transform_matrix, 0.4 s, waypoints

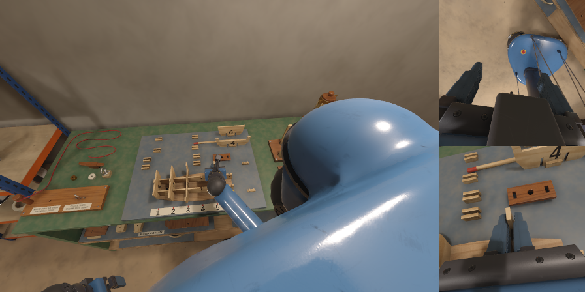R 449 -296 959, 64 -42 -64, -55 -84 0, 12. L 270 281 985, 0 0 -100, 0 -100 0, 94. Base. Head -38 53. Camera 88 -45 1713, 47 -37 -80, -62 -79 0
right matrix: 0.537 -0.545 0.644 0.449 -0.347 -0.838 -0.421 -0.296 0.769 0.003 -0.639 0.959; gripper: 0.012
left matrix: 1.000 0.001 0.001 0.270 0.001 -1.000 -0.001 0.281 0.001 0.001 -1.000 0.985; gripper: 0.094
base: 0.000 0.000 0.000
head: -0.663 0.924

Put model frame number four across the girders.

right matrix: 0.537 -0.545 0.644 0.449 -0.347 -0.838 -0.420 -0.296 0.769 0.003 -0.639 0.959; gripper: 0.022
left matrix: 1.000 0.001 0.001 0.271 0.001 -1.000 0.000 0.281 0.001 0.000 -1.000 0.985
